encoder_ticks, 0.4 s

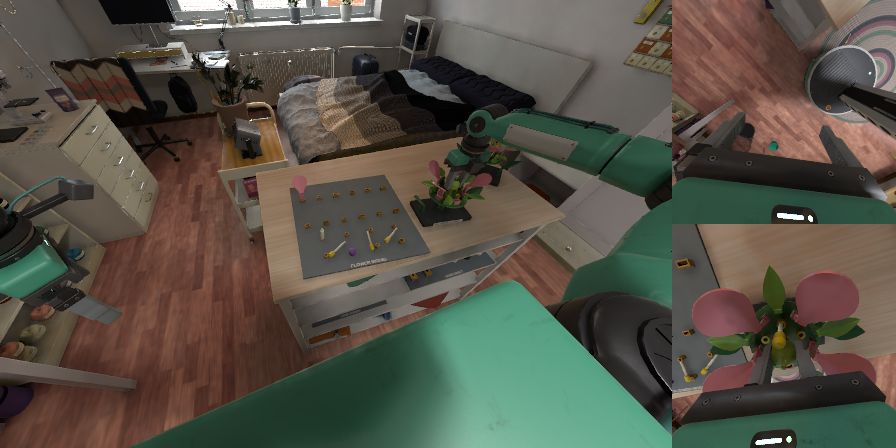R joints 99 81 -106 91 92 -82 18, 531 -592 974, 1 0 -100, -14 -99 0, 31. L joints 99 66 -81 133 -76 100 -168, 411 285 1103, -1 1 -100, -83 -55 0, 110. Torso joints 658. Base. Camera 136 -19 1447, 60 -24 -76, -36 -93 1
3178,2966,838,3080,3092,1116,2252,31,3170,2799,1123,3562,1179,3187,137,110,658,0,0,2048

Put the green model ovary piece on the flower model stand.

3150,2960,832,3072,3091,1149,2250,0,3170,2796,1122,3560,1178,3187,138,110,658,0,0,2048
